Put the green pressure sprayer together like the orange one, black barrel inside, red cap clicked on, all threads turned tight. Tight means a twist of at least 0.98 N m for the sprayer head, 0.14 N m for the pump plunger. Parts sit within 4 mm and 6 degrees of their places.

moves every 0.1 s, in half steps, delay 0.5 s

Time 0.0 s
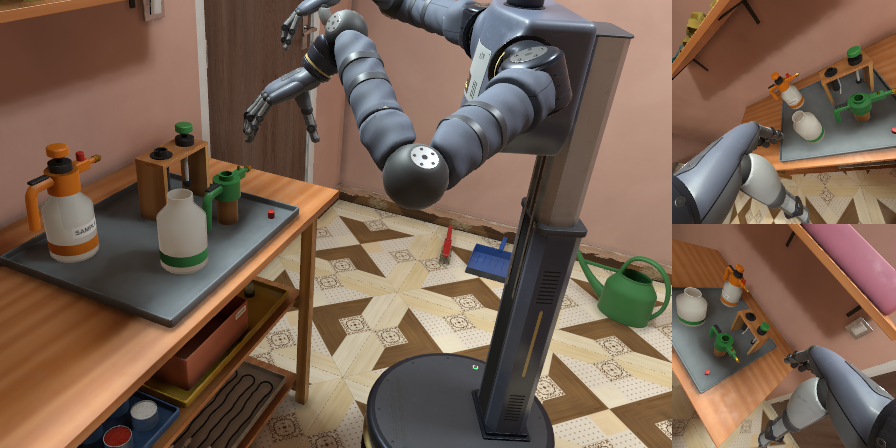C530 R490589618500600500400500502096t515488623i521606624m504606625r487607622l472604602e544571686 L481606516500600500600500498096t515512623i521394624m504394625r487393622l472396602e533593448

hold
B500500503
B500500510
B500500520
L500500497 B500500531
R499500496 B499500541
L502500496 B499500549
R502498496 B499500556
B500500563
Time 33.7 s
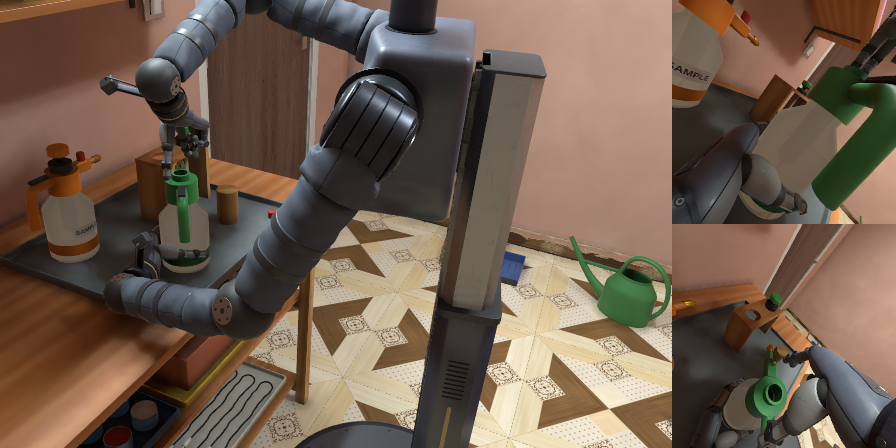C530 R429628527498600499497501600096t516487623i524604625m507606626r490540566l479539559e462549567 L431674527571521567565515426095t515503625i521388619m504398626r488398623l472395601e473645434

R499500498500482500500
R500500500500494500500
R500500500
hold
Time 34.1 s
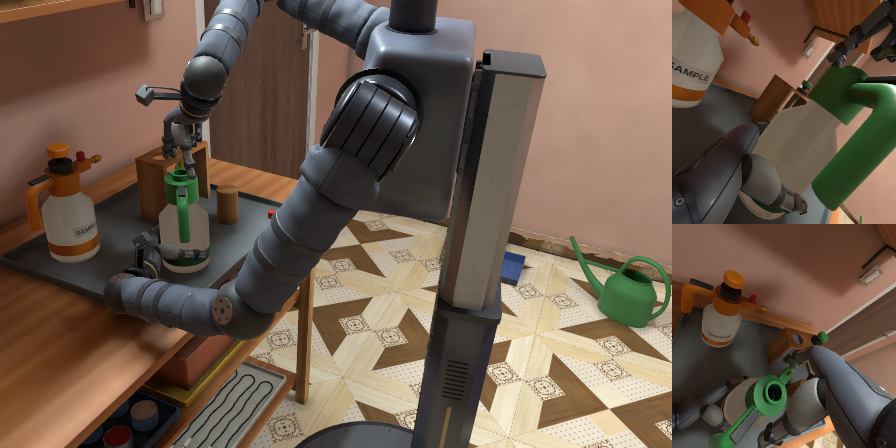C530 R430628527498600498437500578096t516487623i524604625m507606626r490540566l479539559e467546577 L432674527571521567565515426095t515503625i521388619m504398626r488398623l472395601e473645434

hold
hold
hold
hold
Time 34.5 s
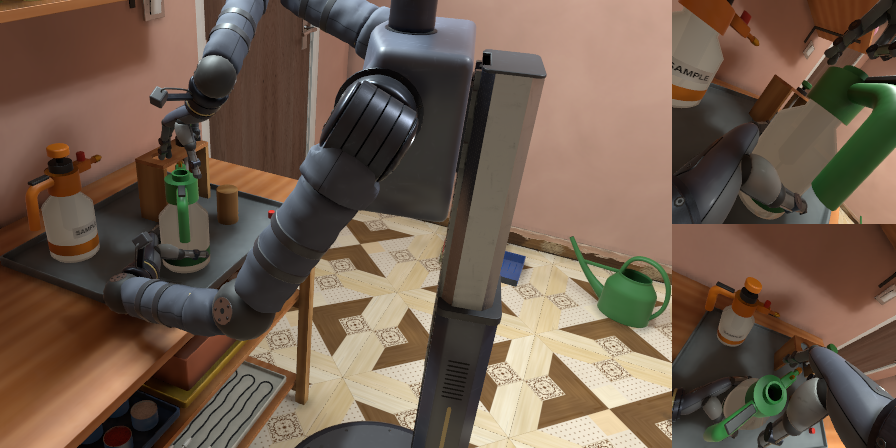C530 R430628527498600498431500572096t516487623i524604625m507606626r490540566l479539559e468545579 L432674527571521567565515426095t515503625i521388619m504398626r488398623l472395601e473645434

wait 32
R500512500
R497528500
R496542498500502500500
R495550497500508500500
R493538498500526500500
R496520501500550500500
R498508501500578500500
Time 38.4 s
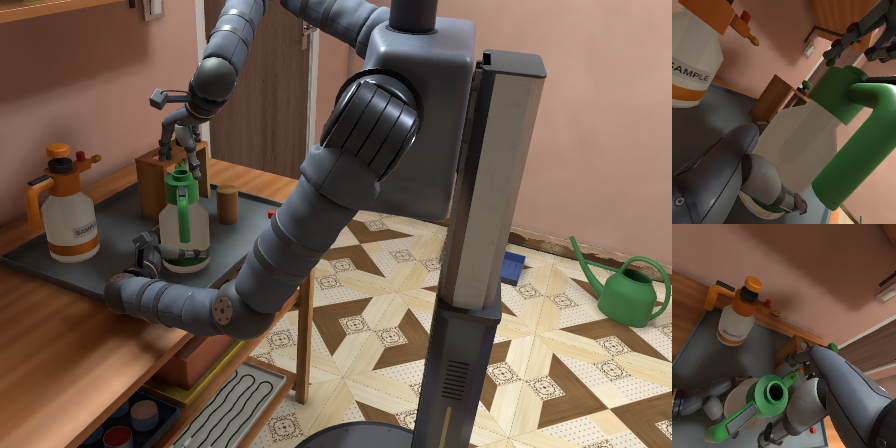C530 R429631527498600498431500572096t516487623i524604625m507606626r490540566l479539559e467547579 L432674527571521567565515426095t515503625i521388619m504398626r488398623l472395601e473645434

R500502503500600500500t501501501
R500502503500610500500t502502501m499500500
R500502503500612500500t503502501
R501502504500612500500t504502501m498499500e491534482
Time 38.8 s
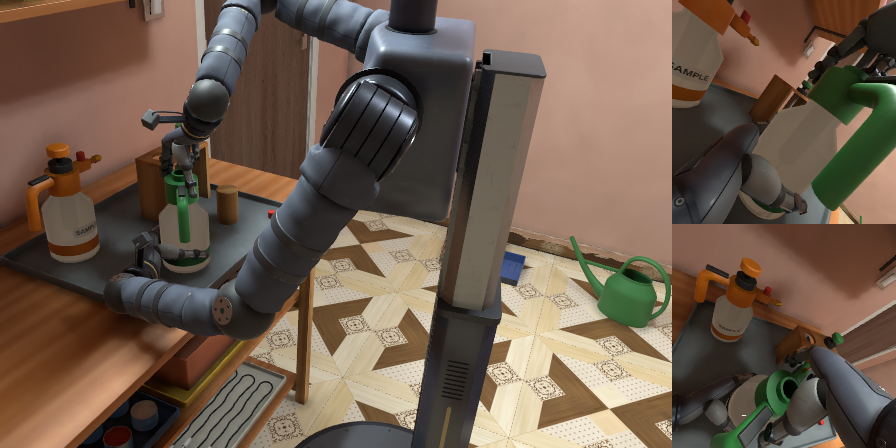C530 R428639526498600499447500585096t514487622i524604625m507606626r490540566l479539559e463554573 L432674527571521567565515426095t515503625i521388619m504398626r488398623l472395601e473645434

R502502506499612498500
R502502503499614498500t504502501
R502502503500614500500t504502501
R502502503500612500500t504502501
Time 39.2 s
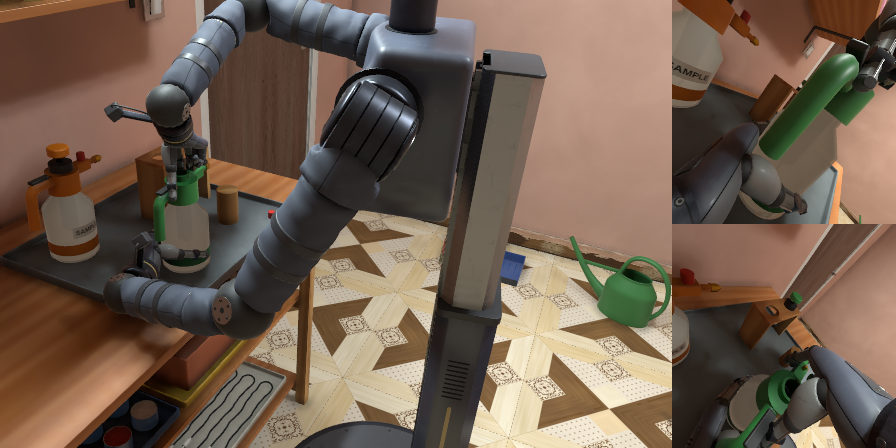C530 R428639527497600500523500597096t512487623i524604625m507607625r490540566l479539559e459562566 L432674527572521567565515425095t515503625i521388619m504398626r488398623l472395601e473645434

R502502503499612498500t504502501m499498500
R502502503499614498500e521510560 Le503502498
R504502502500614500500
R504502502500612500500m499498500
